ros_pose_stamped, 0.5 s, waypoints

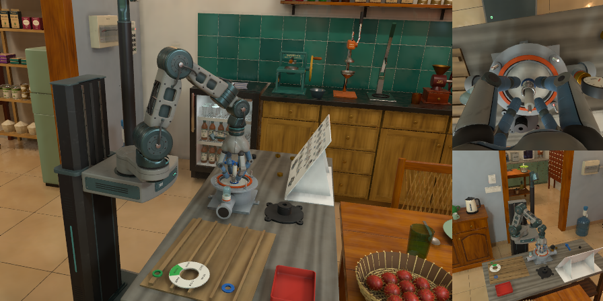R 414 133 118, 0 0 -100, 73 68 0, 44, tips 0 -32 157, 32 0 157, 0 32 157, -32 0 158. Base. Camera 816 -1187 705, -30 89 -34, 94 33 3
pose: {position: {x: 0.4138, y: 0.1333, z: 0.1178}, orientation: {x: -0.397, y: -0.918, z: -0.001, w: 0.001}}
gripper: {position: 0.0444}
thumb: {thumb_x: 0.0000, thumb_y: -0.0318, thumb_z: 0.1571}
index: {index_x: 0.0318, index_y: 0.0000, index_z: 0.1573}
middle: {middle_x: 0.0000, middle_y: 0.0317, middle_z: 0.1571}
ring: {ring_x: -0.0315, ring_y: 0.0000, ring_z: 0.1575}
base: {forward: 0.0000, left: 0.0000, turn_left: 0.000}

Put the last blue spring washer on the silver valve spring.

pose: {position: {x: 0.4139, y: 0.1340, z: 0.1807}, orientation: {x: -0.397, y: -0.918, z: -0.001, w: 0.001}}
thumb: {thumb_x: 0.0000, thumb_y: -0.0314, thumb_z: 0.1571}
index: {index_x: 0.0315, index_y: 0.0000, index_z: 0.1572}
middle: {middle_x: 0.0000, middle_y: 0.0315, middle_z: 0.1571}
ring: {ring_x: -0.0314, ring_y: 0.0000, ring_z: 0.1576}
